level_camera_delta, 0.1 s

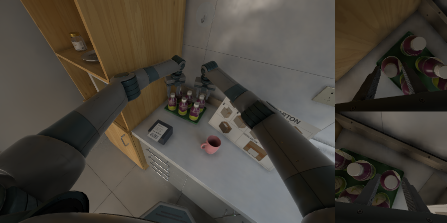R 249 553 680, 11 95 29, 94 0 -35, 57. L 38 554 705, -7 98 18, 94 0 35, 57. Base. Head 12 46. Camera 699, 0 72 69, 100 0 0

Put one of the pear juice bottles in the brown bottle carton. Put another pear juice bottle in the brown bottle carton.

R500506500500500500460 L500505500500500500460 B500500500
